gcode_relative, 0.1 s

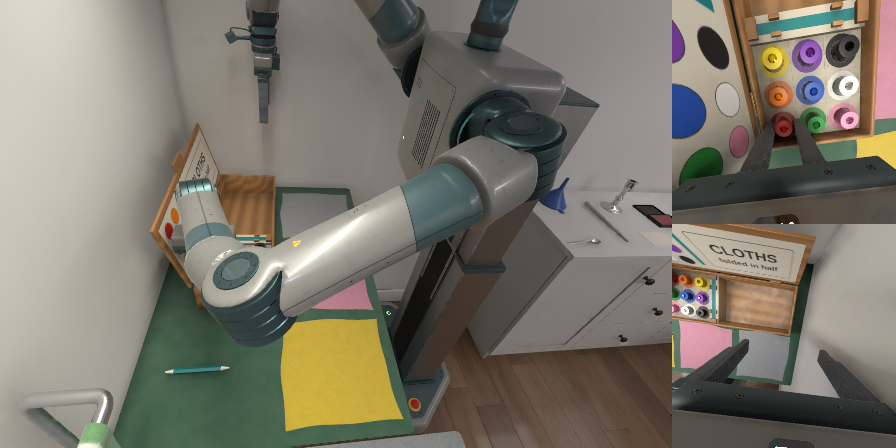R 471 -375 1127, 0 0 -100, 0 -100 0, 128. L 590 70 862, 0 0 -100, -100 0 0, 37. Camera 429 639 1546, -17 -74 -65, -98 13 12

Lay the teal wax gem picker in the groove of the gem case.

T2 G91 G1 X-0.1 Y-0.1 Z5.3 A0.0 B0.0 C0.0 S45.1
